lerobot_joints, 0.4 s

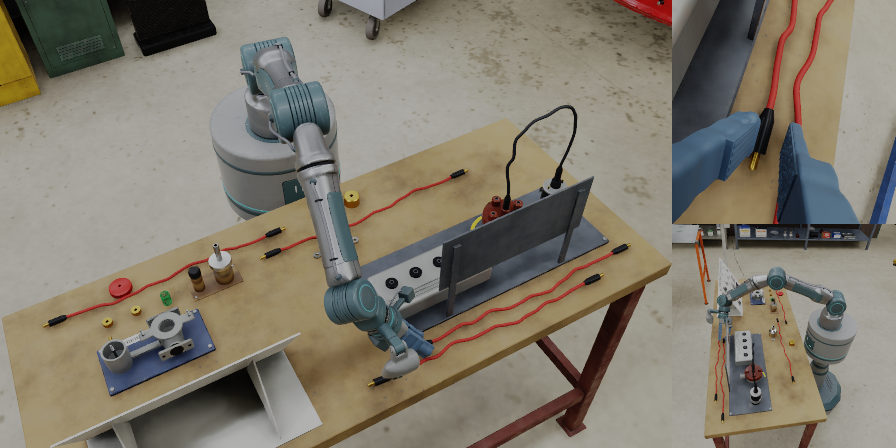R joints 18 65 62 43 58 51, 762 -90 25, 24 53 -81, 97 -13 20, 22. Torso joints 195. Base. Camera 1316 -594 1212, -59 34 -73, 55 83 -6
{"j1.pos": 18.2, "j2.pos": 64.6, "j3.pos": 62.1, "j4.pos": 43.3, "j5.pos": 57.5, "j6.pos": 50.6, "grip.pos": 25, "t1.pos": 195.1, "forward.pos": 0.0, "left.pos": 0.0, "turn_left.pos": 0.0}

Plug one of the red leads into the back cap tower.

{"j1.pos": 18.2, "j2.pos": 64.0, "j3.pos": 63.6, "j4.pos": 43.9, "j5.pos": 56.7, "j6.pos": 49.6, "grip.pos": 24, "t1.pos": 194.7, "forward.pos": 0.1, "left.pos": -0.1, "turn_left.pos": 0.0}
